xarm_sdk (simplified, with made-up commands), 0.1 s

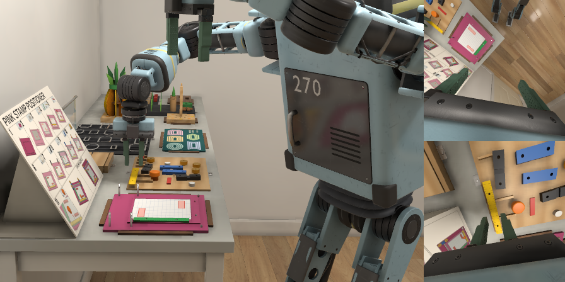R 352 -455 882, 0 0 -100, -87 50 0, 28. L 430 -44 1228, 0 0 -100, 0 100 0, 110. Base. Camera 978 879 1325, -54 -81 -25, -84 55 4
right.set_servo_cartesian([351.8, -455.0, 882.4, 180.0, -0.1, -120.0])
right.set_gripper_position(216)
left.set_servo_cartesian([430.2, -43.5, 1228.1, -179.9, 0.0, 179.9])
left.set_gripper_position(850)
base.move(0.0, 0.0, 0.0)

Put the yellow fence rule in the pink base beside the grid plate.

right.set_servo_cartesian([351.1, -457.7, 877.4, 180.0, -0.3, -120.0])
left.set_servo_cartesian([430.3, -43.3, 1228.2, -180.0, 0.0, 179.9])
base.move(-0.1, 0.0, 0.0)
